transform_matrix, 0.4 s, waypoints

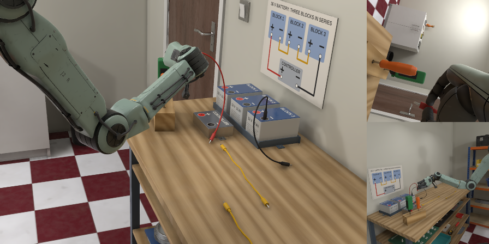R 452 657 1094, 48 80 -37, -81 56 17, 0, tips 23 44 128, 25 67 130, 8 55 75, -14 52 67. Base. Camera 375 -802 1530, 4 91 -40, 100 -3 4
matrix: -0.338 -0.812 0.477 0.452 -0.218 0.560 0.799 0.657 -0.916 0.166 -0.366 1.094; gripper: 0.000; thumb: 0.023 0.044 0.128; index: 0.025 0.067 0.130; middle: 0.008 0.055 0.075; ring: -0.014 0.052 0.067
base: 0.000 0.000 0.000

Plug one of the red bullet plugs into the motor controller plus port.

matrix: -0.212 -0.842 0.496 0.499 -0.262 0.538 0.801 0.707 -0.941 0.040 -0.335 1.051; thumb: 0.026 0.064 0.116; index: 0.030 0.046 0.115
